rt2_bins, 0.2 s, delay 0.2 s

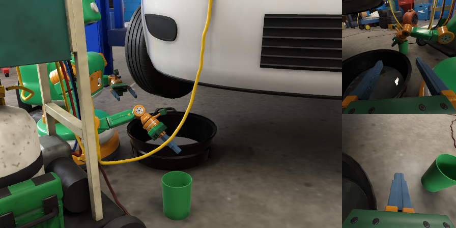R 541 -169 160, 76 -21 -62, -24 -97 3, 0. L 230 137 285, 61 -77 -18, -79 -62 1, 80. Camera 704 -1255 720, -16 93 -34, 99 17 0

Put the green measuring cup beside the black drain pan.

0 142 97 129 130 126 122 255 128 128 128 128 128 128 0
